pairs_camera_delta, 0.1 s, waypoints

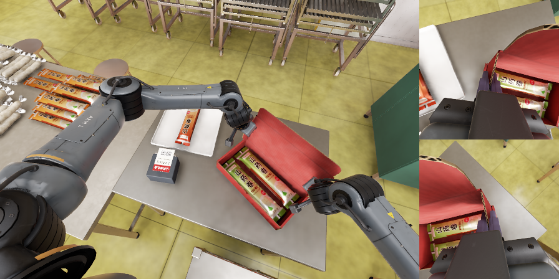R 381 181 664, 41 16 90, 60 69 -40, 7. L 155 -42 796, 32 17 93, 71 61 -36, 7. Base. Head 43 60. Camera 1668, 0 -51 -86

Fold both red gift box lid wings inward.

R: position x=-10 y=+14 z=+4 rotation rx=-0.1 ry=-0.3 rz=-0.5 grip=-3 | L: position x=-10 y=+14 z=+4 rotation rx=+0.3 ry=+0.2 rz=+0.4 grip=-1 | base forward=+0 left=+0 turn_left=+0.0 | head pan=-0.3 tilt=+0.0
